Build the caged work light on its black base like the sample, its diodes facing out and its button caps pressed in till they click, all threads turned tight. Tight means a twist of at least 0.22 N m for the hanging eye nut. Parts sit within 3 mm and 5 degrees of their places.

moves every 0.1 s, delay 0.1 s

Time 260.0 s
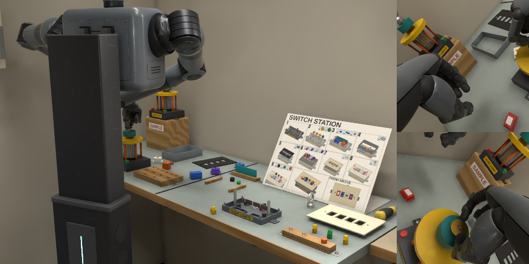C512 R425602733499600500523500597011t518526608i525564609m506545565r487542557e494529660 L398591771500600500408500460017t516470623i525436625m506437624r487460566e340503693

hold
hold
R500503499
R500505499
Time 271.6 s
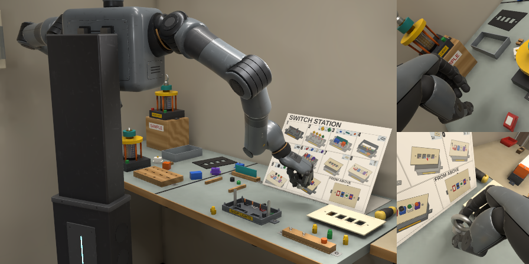C512 R582625616507594533592507461008t516529623i525562625m506544566r487540559e533529539 L398591771500600500408500460017t516470623i525436625m506437624r487460566e340502693

R460490533500486500500t503513497i499487496e501503503
R459490532500486500500m500501498r500501499e502504504
R459490532501486500500r500501499e502506506
R459490533501486500500r500501499e503508508
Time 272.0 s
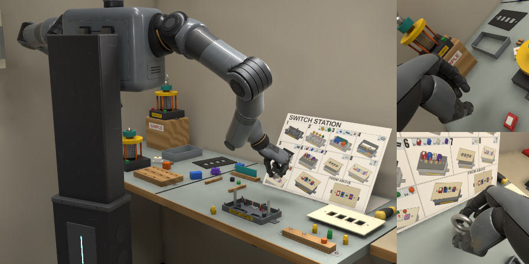C512 R564621631500594534598507481007t516529623i525562625m506545564r487542557e534531541 L398591771500600500408500460017t516470623i525436625m506437624r487460566e340502693

R459490533500486501500e503510510
R460490533500487501500e502513512
R460490533500487500500e502515513
R459490532500486500500e502516515
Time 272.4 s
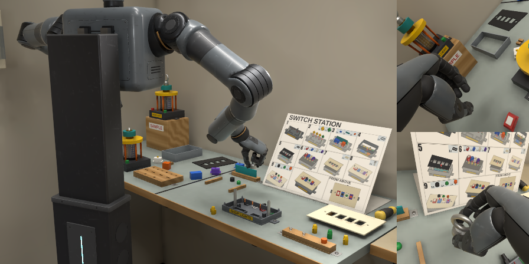C512 R545616645493594533600507501008t516529623i525562625m506545563r486542556e535537546 L398591771500600500408500460017t516470623i525436625m506437624r487460566e340502693

R459490532500486501500e502517517
R459490532500486501500e501519520
R459490533501486501500e499520522
R460490533501487500500e498520525
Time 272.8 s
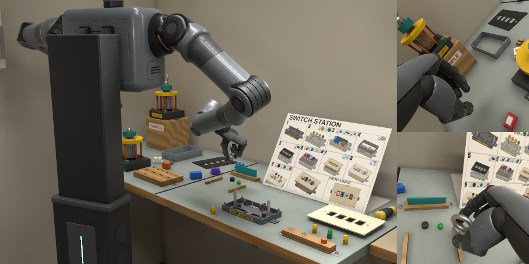C512 R526612659486594531597507522008t516529623i525562625m506545563r486542556e535545555 L398591771500600500408500460017t516470623i525436625m506437624r487460566e340502693

R460490533500487500500e498521528
R459491533500486501500e497521530
R459491533500486501500e496519532
R459491533500486500500e495518534
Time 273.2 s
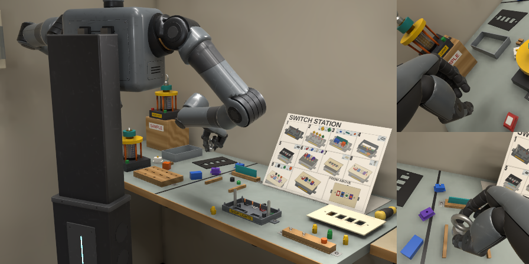C512 R508608674480594527591507542008t516529623i525562625m506545563r486542556e533554568 L398591771500600500408500460017t516470623i525436625m506437624r487460566e340502693

R459491533500486500500e494517536
R459491532500487501500e493515537
R459491533500487501500e491513538
R459491533501486501500e490510540
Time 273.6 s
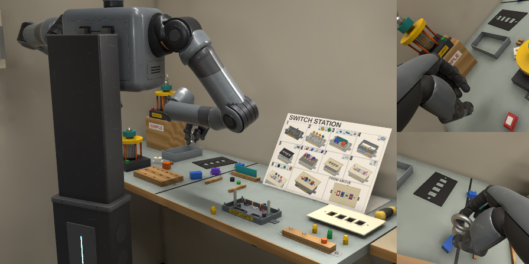C512 R489604688475594522580507559008t516529623i525562625m506545563r486542556e529561585 L398591771500600500408500460017t516470623i525436625m506437624r487460566e340502693

R459491533501486501500e489508540
R459492533500486500500e487506541
R459492533500487500500e486503542
R459491533500487501500e485500541
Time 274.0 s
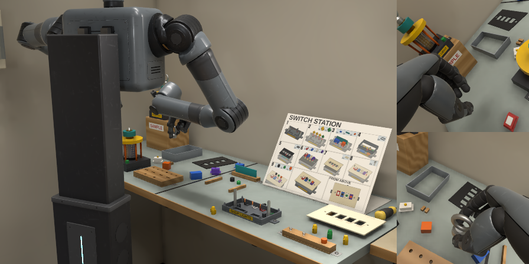C512 R471601703471594517566507575008t516529623i525562625m506545563r486542556e523564604 L398591771500600500408500460017t516470623i525436625m506437624r487460566e340502693

R459491533500486501500e484497540
R459492533501486500500t505512497i499487495e482495540
R459492533501487500500e481492540
R459491533500487500500e481488540
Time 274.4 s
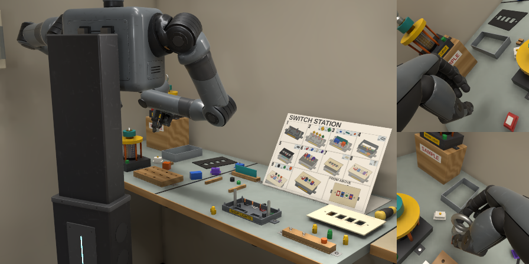C512 R452597717468594510549507587008t517529623i525562625m506545563r486542556e515562622 L398591771500600500408500460017t516470623i525436625m506437624r487460566e340502693

R459491533500486501500e482483541
R461492532501487501500e481482538
R467493528501489500500
R472494523500491500500t502513497
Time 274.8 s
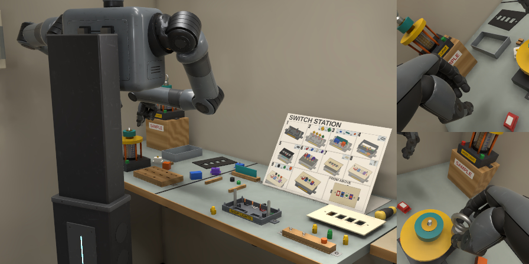C512 R435594731467594504531507595008t518529623i525562625m506545563r486542556e506554639 L398591771500600500408500460017t516470623i525436625m506437624r487460566e340502693

R480495516500493501500
R488496509501496501500
R496498504
R500500501
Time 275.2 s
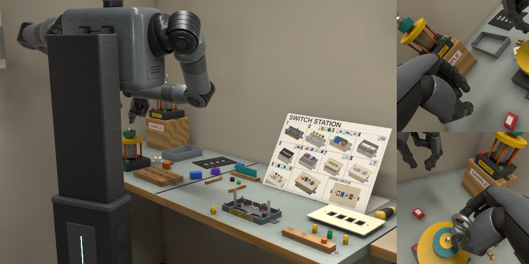C512 R428592735466594501524507597008t517529624i525562625m506545563r486542556e501551644 L398591771500600500408500460017t516470623i525436625m506437624r487460566e340502693

R501500500
hold
R499500499
R495503496
R492506493501500500500
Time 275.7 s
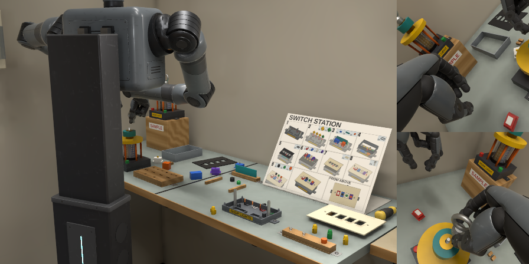C512 R428593735466594502524507597008t517529624i525562625m506545563r486542556e500552643 L398591771500600500408500460017t516470623i525436625m506437624r487460566e340502693

R493508494
R495508496
R498507498
R500506499
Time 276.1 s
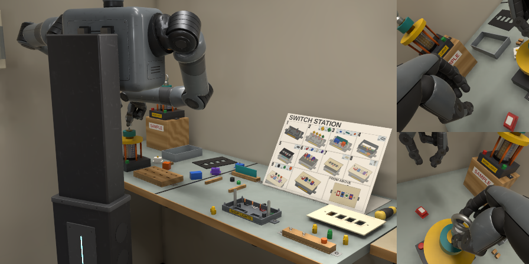C512 R425596733466594503524506597008t517529624i525562625m506545563r486542556e499553642 L398591771500600500408500460017t516470623i525436625m506437624r487460566e340502693

R501505500
R501504500
hold
Rt502513496i499488496
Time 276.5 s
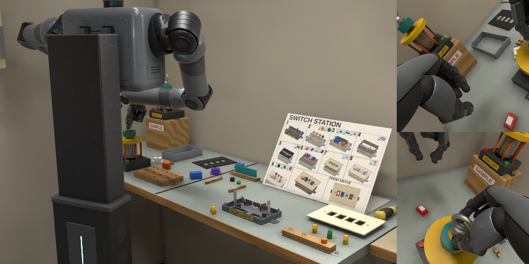C512 R425598733466594503524506597008t517529624i525562625m506545563r486542556e499554642 L398591771500600500408500460017t516470623i525436625m506437624r487460566e340502693

hold
hold
R500502500
R500504500
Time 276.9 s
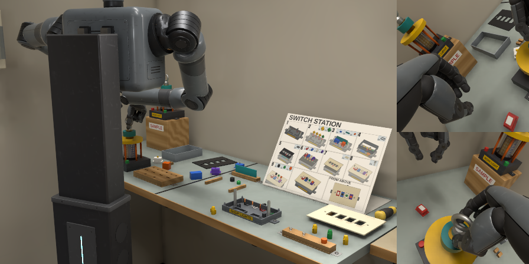C512 R425598733466594503524506597008t517529623i525562625m506545563r486542556e499554642 L398591771500600500408500460017t516470623i525436625m506437624r487460566e340502693

hold
hold
R500502500
hold
Rt502509498i499491497
